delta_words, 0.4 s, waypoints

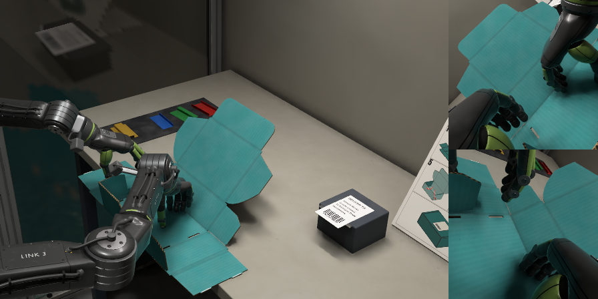R -130 942 1301, -1 100 0, 24 0 97, 52, tips 15 13 124, 21 81 125, 4 80 125, -12 81 122, -28 83 109. L -238 888 1390, 17 98 5, -94 18 -29, 53, tips 13 -12 124, 21 -80 125, 4 -80 125, -13 -81 122, -28 -83 109. Base. Camera 960, 0 50 86, 100 -1 0

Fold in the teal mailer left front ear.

R down 14 near 3 tipnear 1 open 2t500500500i500500500m500507502r500500500l500501500 L up 20 away 10 tipaway 0 close 3t502497500i500500500m500500500r500500500l500500500 B500500500
